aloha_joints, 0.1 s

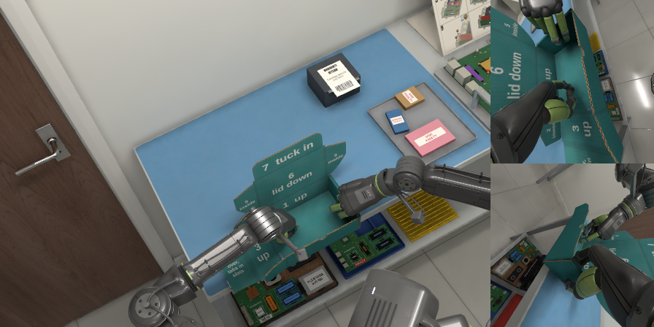R joints 81 43 -83 102 97 -48 -61, 505 -58 893, 47 14 -87, -25 97 2, 19, tips 15 32 123, 24 65 125, 3 66 124, -10 43 57, -22 41 52. L joints 85 45 -84 114 70 -76 15, 460 146 882, 1 34 -94, -63 73 25, 0, tips 33 -78 95, 30 -107 122, 6 -40 64, -10 -37 59, -22 -37 55. Torso joints 335. Base. Camera -195 181 2231, 56 -1 -83, -21 -97 -13
[1.486, 0.791, -1.458, 1.991, 1.221, -1.330, 0.264, 0.00, 0.033, -0.078, 0.095, 0.030, -0.107, 0.122, 0.006, -0.040, 0.064, -0.010, -0.037, 0.059, -0.022, -0.037, 0.055, 1.413, 0.753, -1.440, 1.786, 1.695, -0.830, -1.060, 0.20, 0.015, 0.032, 0.123, 0.024, 0.065, 0.125, 0.003, 0.066, 0.124, -0.010, 0.043, 0.057, -0.022, 0.041, 0.052, 0.335, 0.000, 0.000, 0.000]

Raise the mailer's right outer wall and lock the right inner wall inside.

[1.481, 0.771, -1.483, 1.971, 1.218, -1.360, 0.261, 0.00, 0.034, -0.078, 0.094, 0.030, -0.103, 0.124, 0.006, -0.040, 0.064, -0.010, -0.037, 0.059, -0.022, -0.037, 0.055, 1.446, 0.751, -1.417, 1.787, 1.717, -0.868, -1.045, 0.31, 0.015, 0.024, 0.124, 0.024, 0.069, 0.125, 0.005, 0.069, 0.125, -0.010, 0.041, 0.062, -0.021, 0.039, 0.055, 0.335, 0.000, 0.000, 0.000]
